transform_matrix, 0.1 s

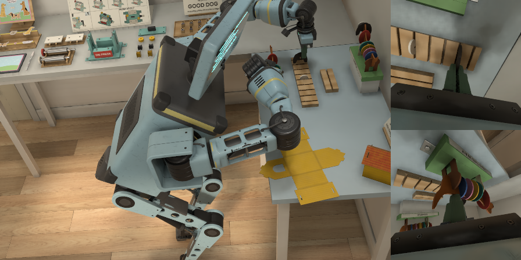R 430 239 107, 41 57 -71, -81 59 0, 0. L 567 414 67, 1 -1 -100, -1 100 -1, 3. Base. Camera 271 -1170 1268, -10 70 -71, 99 2 -12
right matrix: -0.416 -0.809 0.415 0.430 -0.571 0.587 0.573 0.239 -0.708 0.002 -0.707 0.107; gripper: 0.000
left matrix: -1.000 -0.015 0.007 0.567 -0.015 1.000 -0.005 0.414 -0.007 -0.005 -1.000 0.067; gripper: 0.003
base: 0.000 0.000 0.000

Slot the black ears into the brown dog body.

right matrix: -0.419 -0.809 0.412 0.430 -0.574 0.588 0.570 0.239 -0.703 0.002 -0.711 0.104
left matrix: -1.000 -0.014 0.006 0.555 -0.014 1.000 -0.004 0.411 -0.006 -0.004 -1.000 0.111; gripper: 0.000
